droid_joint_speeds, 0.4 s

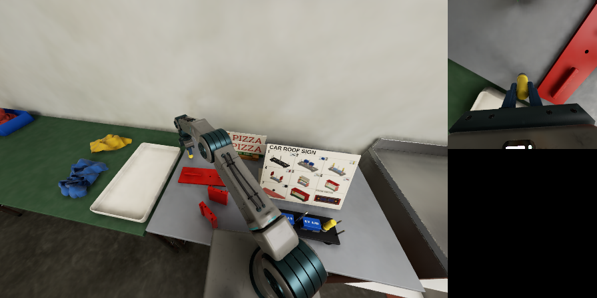R joints -38 68 3 47 -3 65 96, 604 444 90, 0 0 -100, -83 -56 0, 22. Torso joints 590. Base. Camera 3 160 782, 68 8 -73, 11 -99 0

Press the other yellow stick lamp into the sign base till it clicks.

[0.22, -0.71, 0.04, 1.36, -0.01, -0.63, -0.31, 1.00, 0.000, 0.000, 0.000, 0.000]
